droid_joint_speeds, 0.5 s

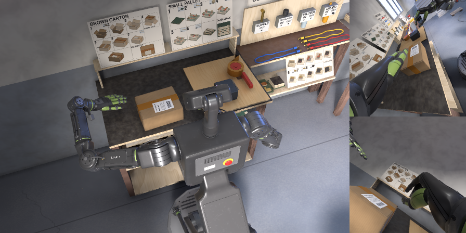R joints 8 35 -44 144 -32 -41 57, 402 -36 218, 77 42 -48, 44 20 88, 6, tips 15 31 125, 15 62 125, 7 44 74, -10 40 66, -22 39 59. L joints 53 70 -33 80 121 -87 -65, 457 382 220, 8 -22 -97, -29 93 -23, 30, tips 56 -104 74, 26 -143 97, 4 -153 102, -18 -145 97, -40 -124 85. Torso joints 360. Base. Camera -690 320 1481, 62 -15 -77, -31 -95 -6

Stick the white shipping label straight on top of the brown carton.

[0.02, 0.02, -0.03, 0.00, -0.04, -0.01, 0.05, 0.93, 0.000, 0.000, 0.000, 0.000, 0.000, 0.000, 0.000, 0.000, 0.000, 0.000, 0.000, 0.000, 0.000, 0.000, 0.000, -0.15, -0.13, -0.15, 0.46, -0.17, 0.49, 0.30, 0.69, 0.000, 0.000, 0.000, 0.000, 0.000, 0.000, 0.000, 0.000, 0.000, 0.000, 0.000, 0.000, 0.000, 0.000, 0.000, 0.002, 0.000, 0.000, 0.000]
